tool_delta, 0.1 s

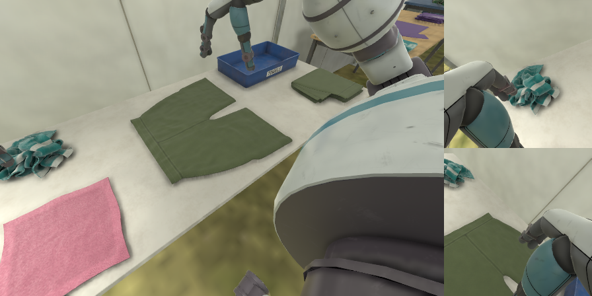R 12 201 491, 0 100 0, -81 0 58, 119, tips 21 -14 152, 30 130 154, 6 130 155. L -496 288 259, 0 100 0, 81 0 -58, 119, tips 22 14 152, 30 -130 154, 6 -130 154. Base. Head -54 49. Camera 538, 0 76 65, 100 0 0

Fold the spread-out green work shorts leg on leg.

R497500502500501500500 L503500500500499500500 B506479478
